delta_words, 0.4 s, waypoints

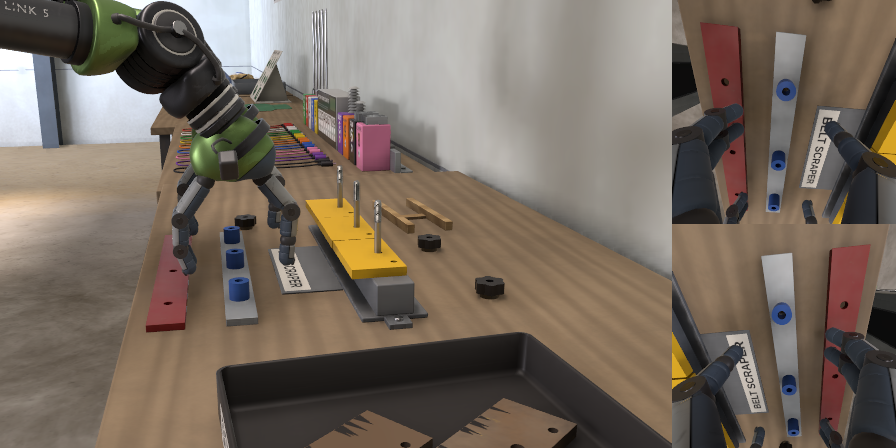R -112 233 766, 0 100 0, -98 0 -17, 91, tips 0 -55 146, 12 53 147, -12 53 147. L -139 231 919, 0 100 0, 98 0 18, 90, tips 0 55 146, 12 -52 147, -12 -52 147. Base. Camera 280, 0 25 97, 100 1 0

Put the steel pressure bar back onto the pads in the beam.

R down 20 close 34t500518489i500481486m500480485 L down 20 tipaway 0 close 34t500483490i500520485m500520485 B500500500
